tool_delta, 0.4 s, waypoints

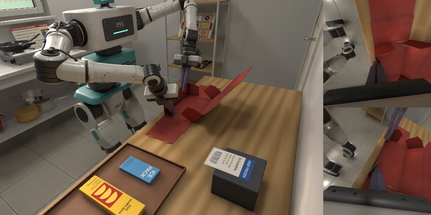R 23 451 772, 27 82 50, 95 -15 -27, 0. L 85 423 916, -20 91 -37, 84 -4 -54, 2. Base. Camera 480, -3 50 87, 100 5 0

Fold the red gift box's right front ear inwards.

R521517457498487536501 L499500500500500500498
